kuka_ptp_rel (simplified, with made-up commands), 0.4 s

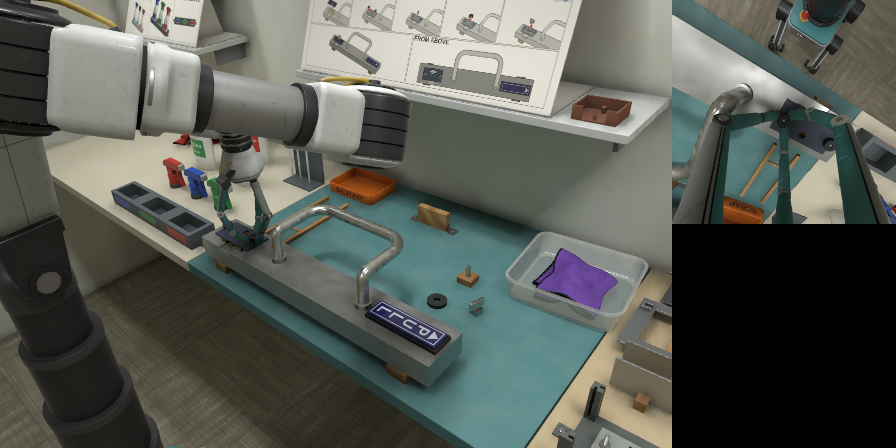R joints 68 28 -98 122 63 -85 8, 404 9 89, 0 0 -100, 3 100 0, 16, tips 0 -14 199, 12 7 199, -12 7 199. Torso joints 453. Base. Camera -146 -763 672, 61 59 -52, 66 -75 -8

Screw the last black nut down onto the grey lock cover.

PTP_REL {A1 -5.95, A2 -0.15, A3 6.27, A4 -0.27, A5 -2.51, A6 -5.18, A7 42.85}
GRIP(0.9)
